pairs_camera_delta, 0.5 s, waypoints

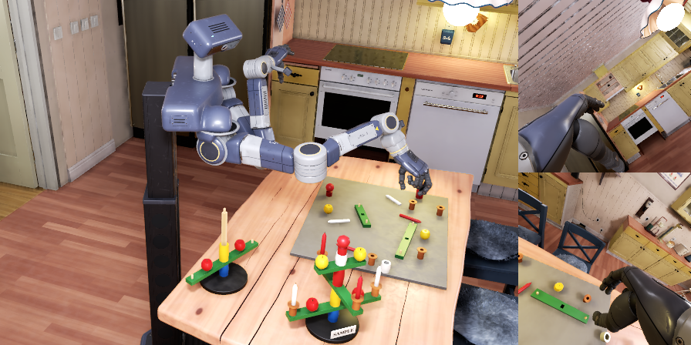R 487 50 1709, 0 85 53, 89 25 -39, 40, tips 15 19 125, 24 75 125, 7 75 126, -10 40 66, -22 39 59. L 103 -404 2044, 31 26 91, -32 93 -16, 96, tips 15 12 123, 21 -106 124, 4 -106 125, -13 -107 122, -28 -104 102. Base. Camera 1063, 4 -89 -46

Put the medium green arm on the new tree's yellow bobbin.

R: position x=+12 y=+170 z=+112 rotation rx=-0.1 ry=-1.4 rz=-0.8 grip=-1 thumb thumb_x=+0 thumb_y=+0 thumb_z=+0 index index_x=+0 index_y=-1 index_z=+0 middle middle_x=+0 middle_y=+0 middle_z=+0 ring ring_x=+0 ring_y=+0 ring_z=-1 little little_x=+0 little_y=+0 little_z=+0 | L: position x=+0 y=+0 z=+0 | base forward=+0 left=+0 turn_left=+0.0
